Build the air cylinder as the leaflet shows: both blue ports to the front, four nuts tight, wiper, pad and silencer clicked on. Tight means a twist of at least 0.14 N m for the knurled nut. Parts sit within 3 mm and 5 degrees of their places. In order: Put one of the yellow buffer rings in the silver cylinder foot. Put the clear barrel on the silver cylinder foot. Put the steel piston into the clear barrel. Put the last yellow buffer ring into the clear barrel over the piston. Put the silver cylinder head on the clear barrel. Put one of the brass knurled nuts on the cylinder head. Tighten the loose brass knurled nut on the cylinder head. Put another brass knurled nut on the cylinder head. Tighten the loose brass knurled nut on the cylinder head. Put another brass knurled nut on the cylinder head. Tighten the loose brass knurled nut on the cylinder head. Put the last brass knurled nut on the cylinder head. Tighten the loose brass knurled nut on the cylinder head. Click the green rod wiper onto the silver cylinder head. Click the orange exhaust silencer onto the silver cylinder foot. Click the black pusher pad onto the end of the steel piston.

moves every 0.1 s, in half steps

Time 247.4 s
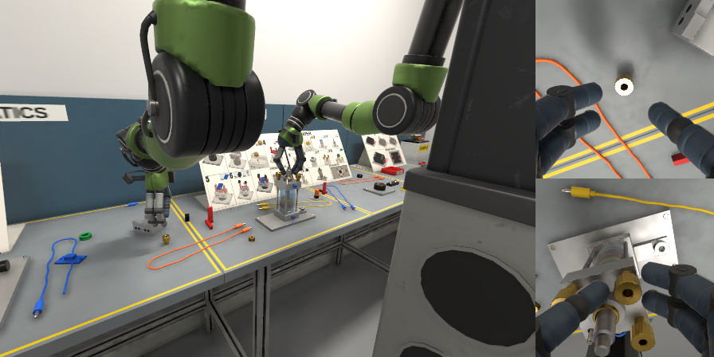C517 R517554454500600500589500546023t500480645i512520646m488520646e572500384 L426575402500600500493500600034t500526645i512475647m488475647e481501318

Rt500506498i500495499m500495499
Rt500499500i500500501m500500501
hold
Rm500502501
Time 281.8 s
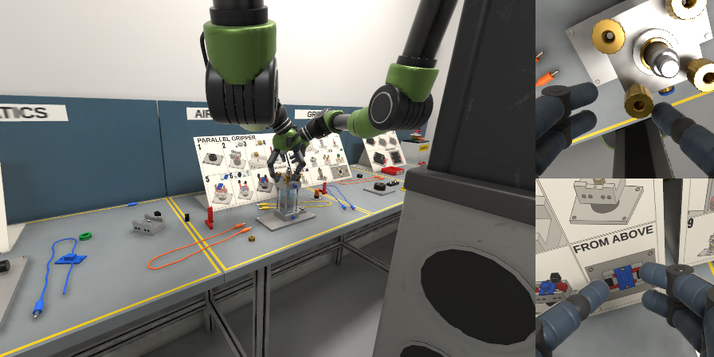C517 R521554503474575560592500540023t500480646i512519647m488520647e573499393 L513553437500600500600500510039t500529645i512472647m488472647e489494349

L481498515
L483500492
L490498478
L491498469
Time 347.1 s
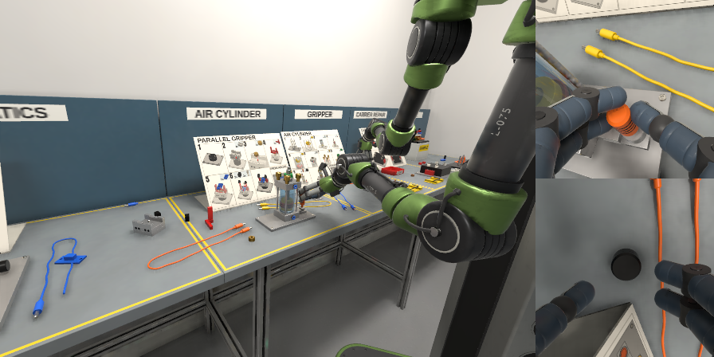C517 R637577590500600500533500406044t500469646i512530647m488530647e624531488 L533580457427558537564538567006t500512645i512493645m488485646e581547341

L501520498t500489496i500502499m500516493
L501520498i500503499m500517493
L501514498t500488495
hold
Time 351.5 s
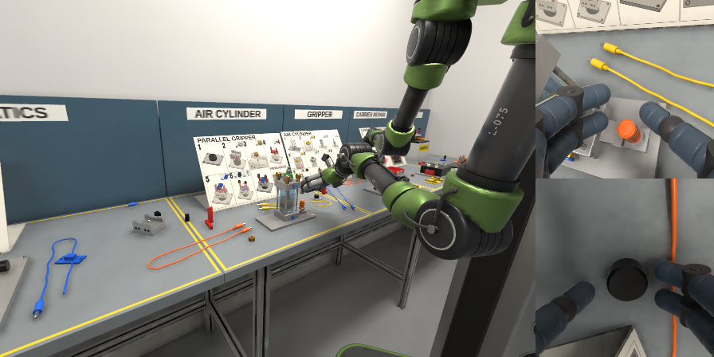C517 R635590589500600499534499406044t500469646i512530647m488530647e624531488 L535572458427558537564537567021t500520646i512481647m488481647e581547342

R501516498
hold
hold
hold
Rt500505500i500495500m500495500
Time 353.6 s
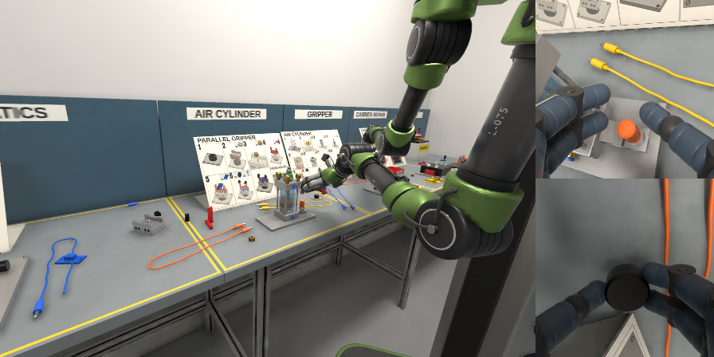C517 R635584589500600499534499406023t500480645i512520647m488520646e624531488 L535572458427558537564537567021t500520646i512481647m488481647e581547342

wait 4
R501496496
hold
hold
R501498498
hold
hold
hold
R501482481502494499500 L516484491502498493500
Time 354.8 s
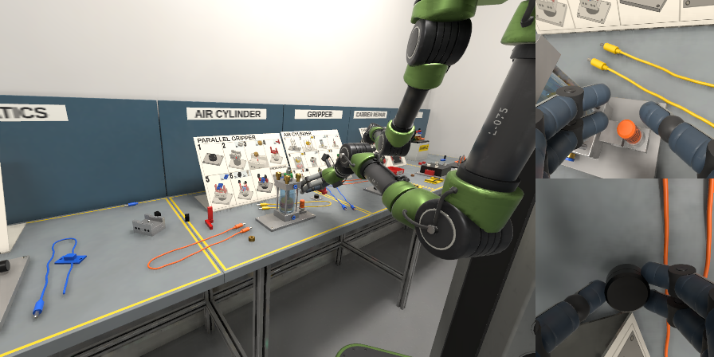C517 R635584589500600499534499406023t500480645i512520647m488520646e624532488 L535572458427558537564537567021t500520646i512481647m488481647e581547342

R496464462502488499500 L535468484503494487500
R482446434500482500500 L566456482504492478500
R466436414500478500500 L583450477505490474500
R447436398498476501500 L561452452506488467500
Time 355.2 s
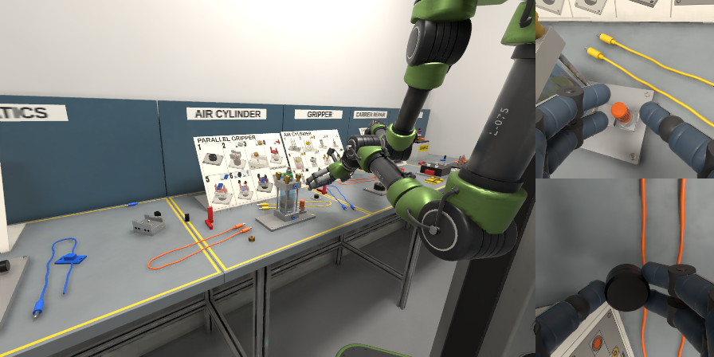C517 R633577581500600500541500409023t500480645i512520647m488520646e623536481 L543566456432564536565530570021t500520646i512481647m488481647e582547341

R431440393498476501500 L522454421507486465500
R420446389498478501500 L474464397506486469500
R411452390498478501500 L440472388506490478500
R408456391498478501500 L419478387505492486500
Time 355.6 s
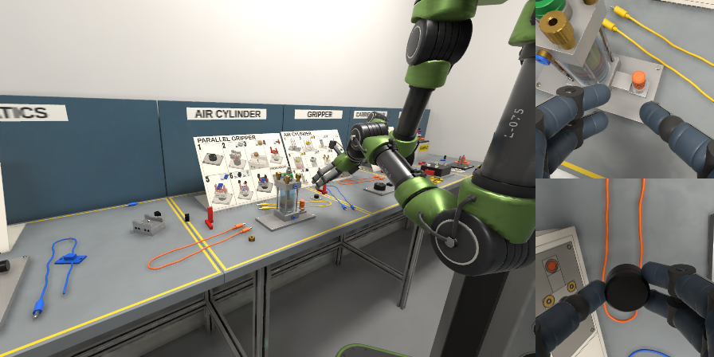C517 R621568565500600500552500415023t500480645i512520647m488520646e618542469 L542561443442574534564516575021t500520646i512481647m488481647e583548332

R406460393498478501500 L411482388506494490500
R406462393498478501500 L408484391504494491500
R404462394498476499500 L406484391504494491500
R404462392498476499500 L406484391504494491500
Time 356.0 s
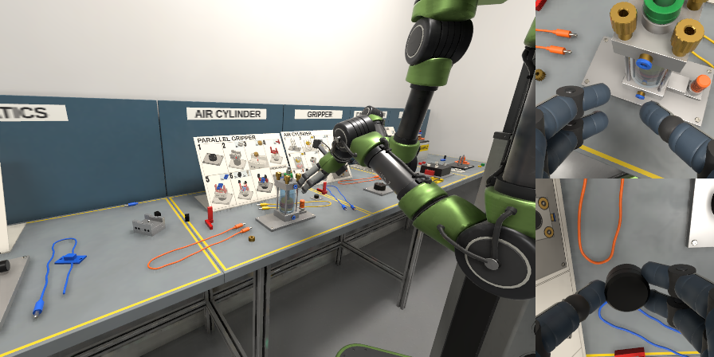C517 R606562548501600500563500422023t500480645i512520647m488520646e614546457 L528558426445576534563510577021t500520646i512481647m488481647e587548324

R404460392498476501500 L405486389504494491500
R404462392498476501500 L405484389506494492500
R404462392498476501500 L405486389504494493500
R404464392498476501500 L410486392504494493500
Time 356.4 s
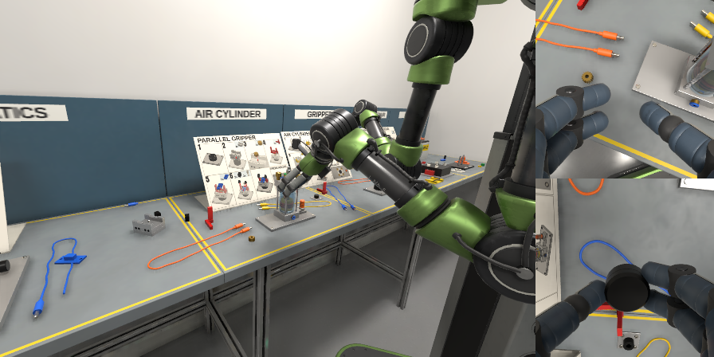C517 R590556532502600500572499431023t500480645i512520647m488520646e611547448 L512556408449578535561505579021t500520646i512481647m488481647e590548324

R404466394498474501500 L414486399504494491500
R404468394498472501500 L429488416502494493500
R404470392498468501500 L445490434503494495500
R402472392498466501500 L465494458
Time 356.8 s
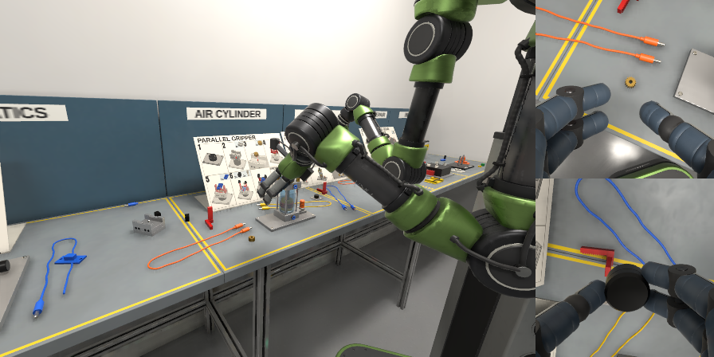C517 R574551515502600500582498443023t500480645i512520647m488520646e611548441 L500554395451580535559500581021t500520646i512481647m488481647e587548328

R404474392498462501500 L483496478499498498500
R402476392498462501500
R402478392498460501500
R400480393498462501500
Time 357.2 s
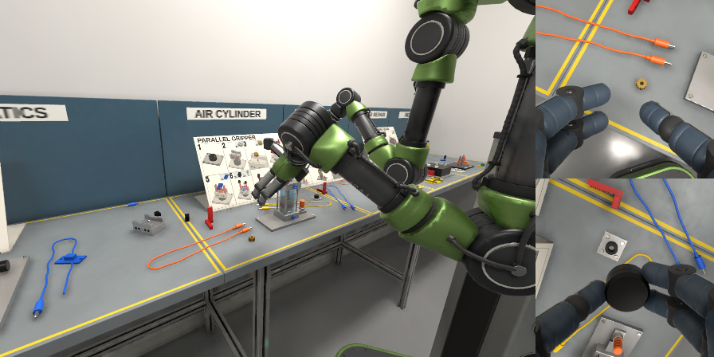C517 R558547499503600501592498460023t500480645i512520647m488520646e611548439 L497554392451580535558500581021t500520646i512481647m488481647e585548329

R399480391498460501500
R399480391499462502500
R399478391499462502500
R399480391496462501500
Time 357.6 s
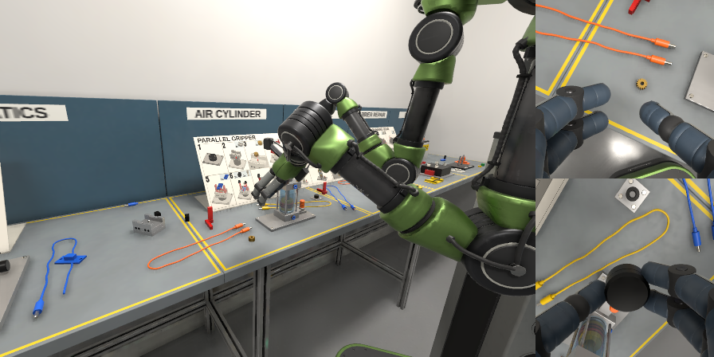C517 R542544482503600501598497481023t500480645i512520647m488520646e607548440 L497554392451580535558500581021t500520646i512481647m488481647e585548329

R401480390496464501500
R401482390498466501500
R405482387498468501500
R414488385498466501500
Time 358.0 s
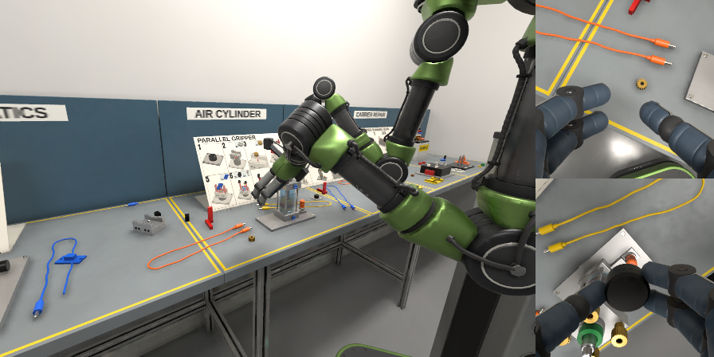C517 R527541465503600501600497500023t500480645i512520647m488520646e598547442 L497554392451580535558500581021t500520646i512481647m488481647e585548329

R427492387498464501500
R450498400498464501500
R469504419498466501500
R488504447498476501500
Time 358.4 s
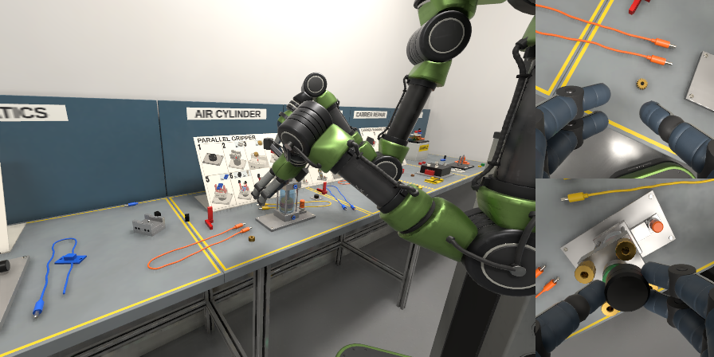C517 R517541449503600502598496519023t500480645i512520647m488520646e592546440 L497554392451580535558500581021t500520646i512481647m488481647e585548329

R496504472498486501500
hold
hold
hold
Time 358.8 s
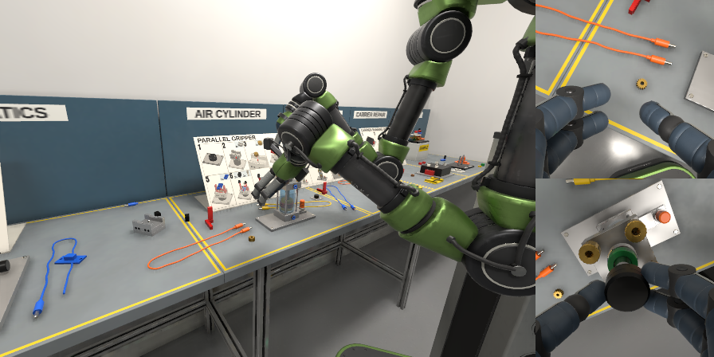C517 R516541446503600501597497525023t500480645i512520647m488520646e592546439 L497554392451580535558500581021t500520646i512481647m488481647e585548328

R502498499
hold
hold
R502498501
L502498501
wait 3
R502508499
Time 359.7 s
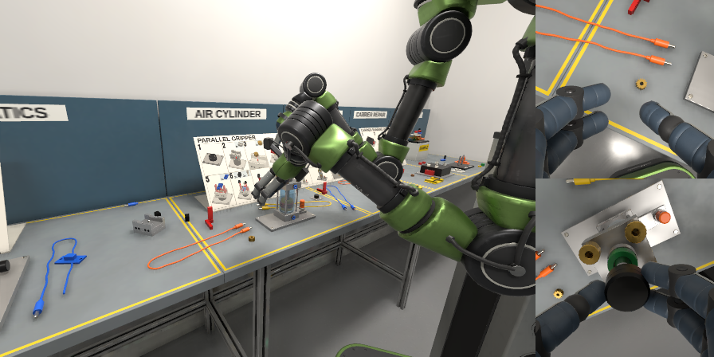C517 R516541446503600501597497525023t500480645i512520647m488520646e592546439 L497554392451580535558500581021t500520646i512481647m488481647e585548329

R500518500499500498500
R500526500
R500526500
R502526499 L502500499
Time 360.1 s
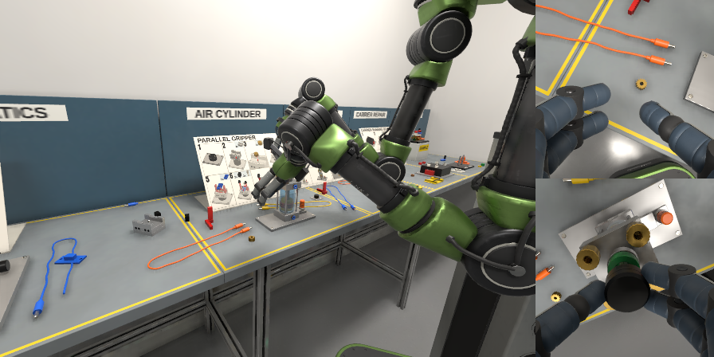C517 R516545446504600501597496525023t500480645i512520647m488519646e594546439 L497554392451580535558500581021t500520646i512481647m488481647e585548329

R502524499
R502518499
hold
hold
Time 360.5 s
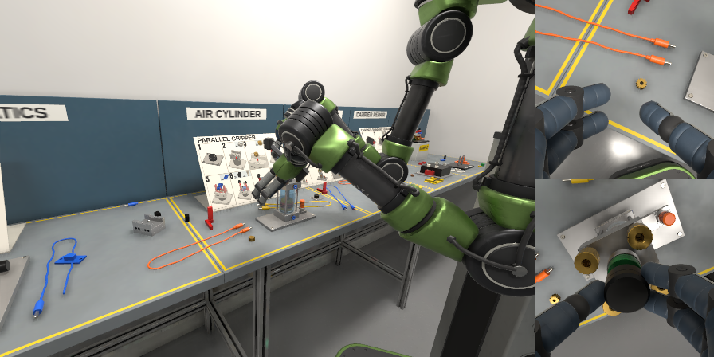C517 R516547446504600501597496525023t500480645i512520646m488519646e596546439 L498554392451580535558500581021t500520646i512481647m488481647e585548328

hold
R502500501
R502494501
R502492499
hold
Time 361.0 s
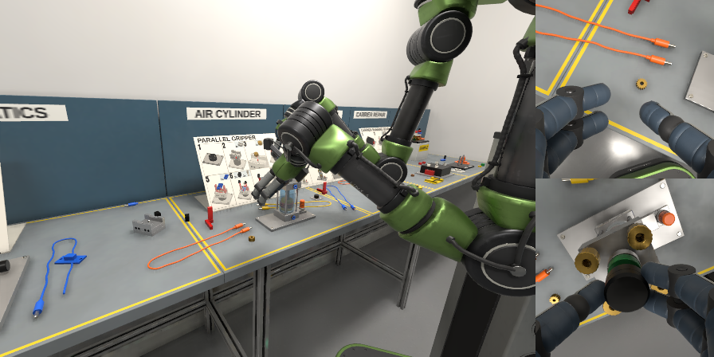C517 R516547446504600501597496525023t500480645i512520646m488519646e595546439 L497554392452580535558500581021t500520646i512481647m488481647e585548329

hold
hold
R504496499t500508497i500492497m500493497
R504498499t500503499i500497499m500498499
R502500499t500499500i500501500m500501500
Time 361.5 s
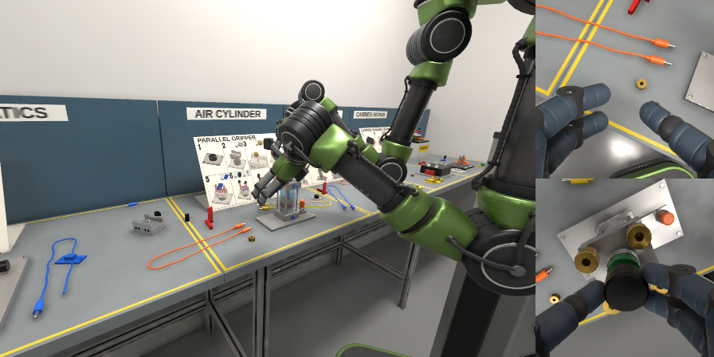C517 R516546446504600501597496525025t500478645i512521647m488520646e595546439 L497554392451580535558500581021t500520646i512481647m488481647e585548329

R502498499t500498500i500502500m500502500
R502482499t500497500i500503500m500503500
R502464499t500496500i500504500m500504500
R502452499t500496500i500504500m500505500
R502452499
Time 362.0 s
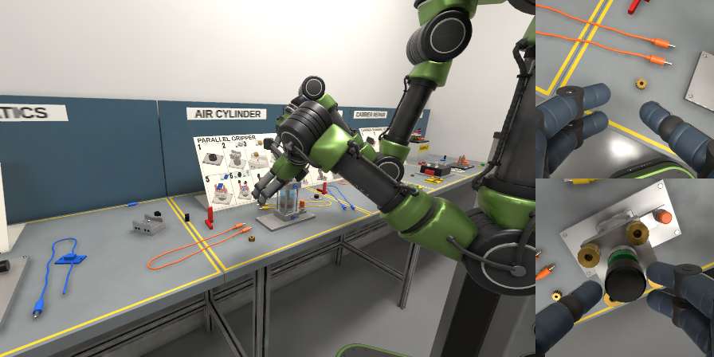C517 R516542446504600501597496525034t500474645i512525647m488524646e592546439 L497554392451580535558500581021t500520646i512481647m488481647e585548328

R502464499
hold
hold
hold
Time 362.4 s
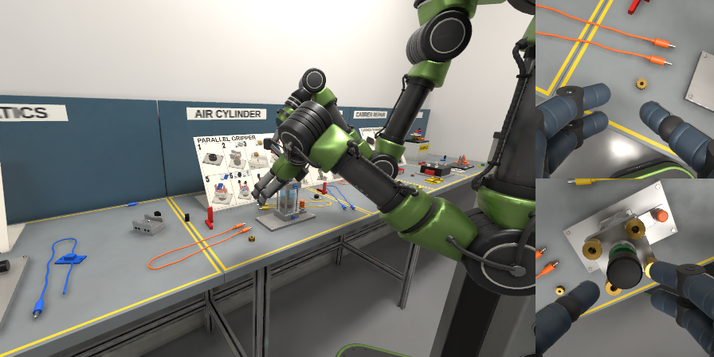C517 R516538446504600501597496525037t500473645i512526647m488526646e589545440 L497554392451580535558500581021t500520646i512481647m488481647e585548329

hold
hold
Rt500491500i500509500m500508500
Rt500483500i500517500m500517500
Rt500476500i500524500m500524500
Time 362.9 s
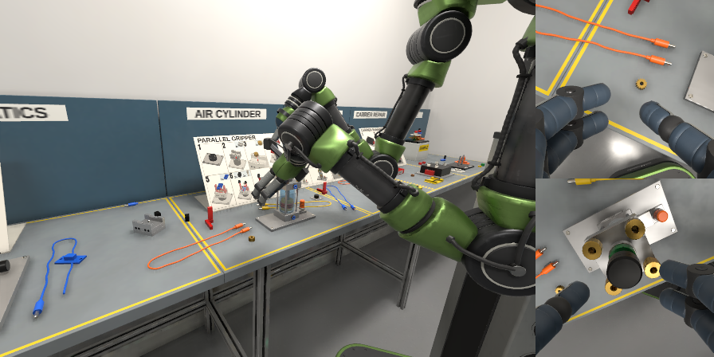C517 R516538446504600501597496525059t500461646i512537647m488537647e589545440 L497554392451580535558500581021t500520646i512481647m488481647e585548328

Rt500474500i500527500m500527500
Rt500473500i500526500m500528500
Rt500479500i500523499m500524499
Rt500487500i500515499m500515499
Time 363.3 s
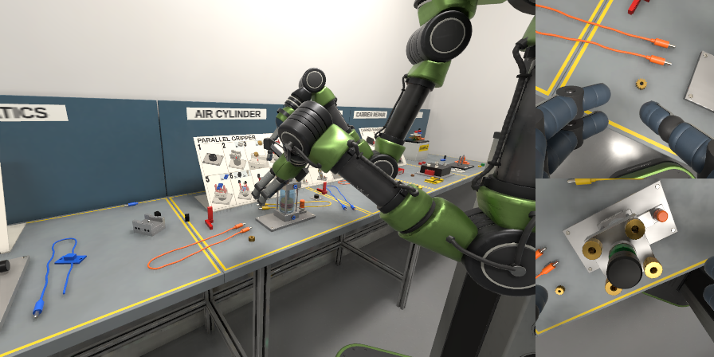C517 R516538446504600501597496525122t500430646i512569647m488570647e589545440 L497554392451580535558500581021t500520646i512481647m488481647e585548328

Rt500492499i500508499
Rm500502500
Ri500501500
hold
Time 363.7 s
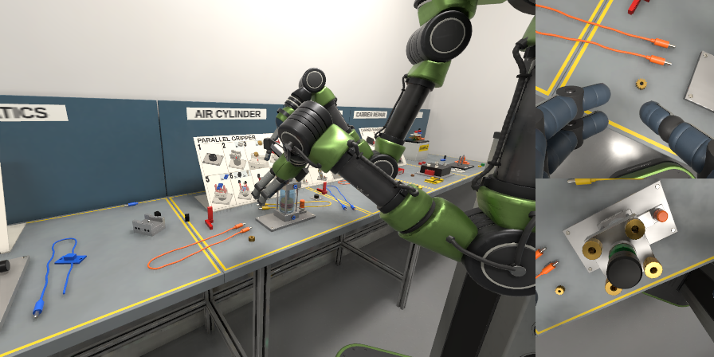C517 R516538446504600501597496525126t500425645i512574646m488574646e589545440 L497554392451580535558500581021t500520646i512481647m488481647e585548328

hold
hold
hold
hold
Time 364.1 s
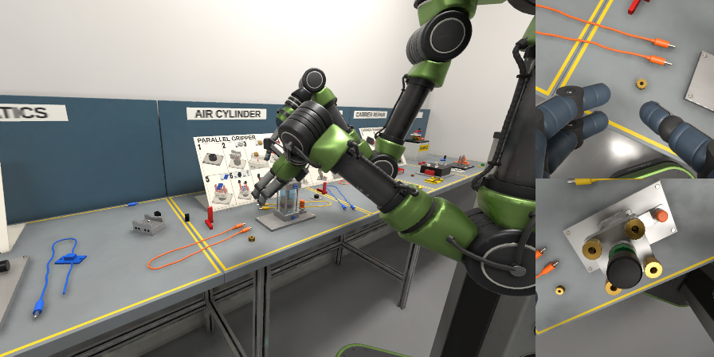C517 R516538446504600501597496525126t500425645i512574646m488574646e589545440 L497554392451580535558500581021t500520646i512481647m488481647e585548328

done
